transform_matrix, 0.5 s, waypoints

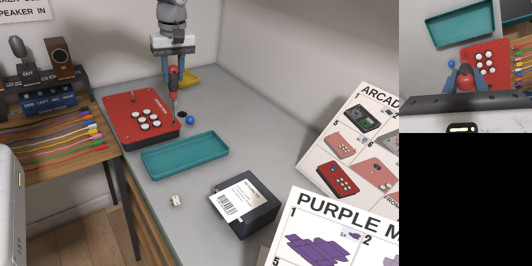R 579 251 223, 1 0 -100, -99 16 -1, 31. Base. Camera 316 -346 554, 40 66 -63, 88 -48 6
matrix: -0.163 -0.987 0.007 0.579 -0.987 0.163 0.004 0.251 -0.005 -0.006 -1.000 0.223; gripper: 0.031
base: 0.000 0.000 0.000

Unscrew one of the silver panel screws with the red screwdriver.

matrix: 0.838 -0.546 0.003 0.579 -0.546 -0.837 0.009 0.251 -0.002 -0.009 -1.000 0.222; gripper: 0.022
